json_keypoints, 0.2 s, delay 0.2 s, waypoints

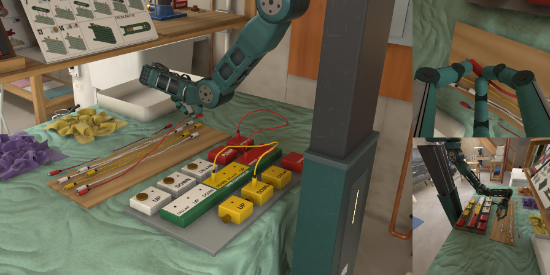R 487 -186 922, -16 -46 -88, 28 83 -48, 12, tips 0 -23 153, 8 5 150, -9 5 150. Base. Camera -465 1075 1549, 53 -74 -42, -81 -59 2
{"arm": {"points": [505.6, -130.9, 1027.0, 482.2, -198.9, 929.6, 491.3, -172.5, 914.2], "thumb": [0.0, -23.0, 153.0], "index": [8.4, 4.9, 149.7], "middle": [-8.7, 5.0, 149.6]}, "base": [0.0, 0.0, 0.000]}

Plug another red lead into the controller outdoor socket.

{"arm": {"points": [505.4, -130.6, 1064.9, 483.8, -194.3, 965.0, 489.5, -177.3, 955.0], "thumb": [0.0, -23.1, 153.0], "index": [-4.3, -1.9, 141.6], "middle": [4.0, -1.8, 141.5]}, "base": [-0.7, 0.0, 0.000]}
